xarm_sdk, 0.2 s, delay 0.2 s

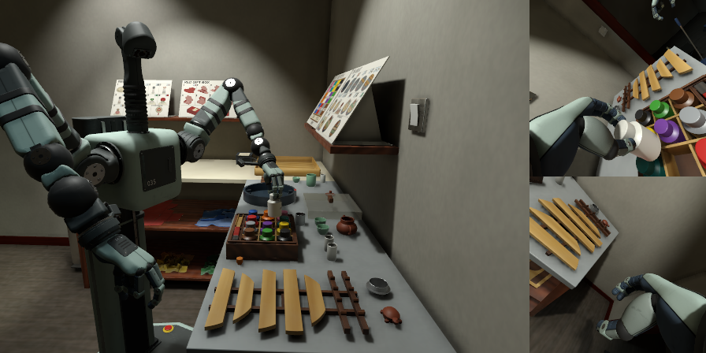R 441 -383 945, 0 -2 -100, 98 22 -1, 45, tips 13 10 104, 20 68 105, 6 69 106, -8 34 55. L 441 192 967, 21 -17 -96, -75 61 -27, 26, tips 13 -19 104, 20 -57 106, 5 -58 106, -9 -36 47. Base. Camera 841 -712 1282, -42 87 -25, 90 44 1
right.set_servo_cartesian([441.1, -382.9, 944.6, -179.6, 1.0, 102.6])
right.set_gripper_position(480)
right.move_thumb(12.7, 10.2, 104.2)
right.move_index(20.4, 68.1, 105.3)
right.move_middle(5.6, 68.5, 105.5)
right.move_ring(-8.3, 33.9, 55.4)
left.set_servo_cartesian([440.6, 192.0, 966.8, -164.3, 0.3, -129.0])
left.set_gripper_position(276)
left.move_thumb(12.5, -18.7, 104.4)
left.move_index(19.6, -57.4, 105.6)
left.move_middle(5.2, -57.5, 105.6)
left.move_ring(-9.1, -35.9, 46.7)
base.move(0.0, 0.0, 0.0)

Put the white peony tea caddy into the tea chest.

right.set_servo_cartesian([442.2, -382.6, 944.2, -179.6, 1.0, 102.6])
right.set_gripper_position(485)
right.move_thumb(12.8, 10.3, 104.2)
right.move_index(20.4, 67.7, 105.3)
right.move_middle(5.6, 69.2, 105.4)
right.move_ring(-8.3, 34.3, 55.7)
left.set_servo_cartesian([415.5, 198.3, 933.2, -164.9, -0.2, -131.9])
left.set_gripper_position(119)
left.move_thumb(13.5, -33.7, 101.3)
left.move_index(18.6, -50.3, 104.2)
left.move_middle(5.0, -50.2, 103.3)
left.move_ring(-9.1, -35.9, 46.6)
base.move(0.0, 0.1, 0.0)
